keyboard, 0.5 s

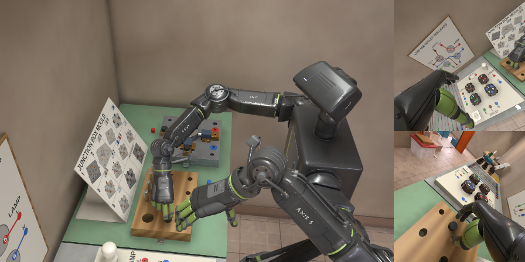R -69 1078 877, 0 100 0, 7 0 -100, 40, tips 15 19 124, 24 74 126, 6 74 126, -10 40 66, -21 39 60. L 45 703 543, 0 100 0, 100 0 -9, 96, tips 15 12 123, 21 -106 124, 4 -106 125, -13 -107 122, -28 -104 102. Base. Camera 1173, 2 63 77, 100 -3 0

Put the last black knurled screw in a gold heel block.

R> f10 s6 q1
